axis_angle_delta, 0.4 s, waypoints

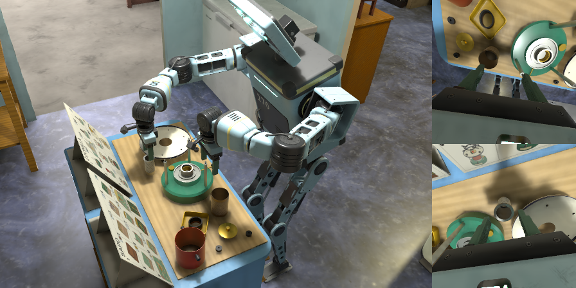R 598 -138 128, 0 0 -100, -1 -100 0, 60. L 444 131 226, 1 1 -100, 1 -100 -1, 82. Base. Camera 937 1118 1247, -36 -68 -64, -89 45 2

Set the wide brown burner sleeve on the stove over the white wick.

right position: 0.0 0.0 0.1; rotation: -0.16 -0.98 -0.09 0.1
left position: -1.8 4.7 -5.6; rotation: -0.52 0.49 -0.70 0.7
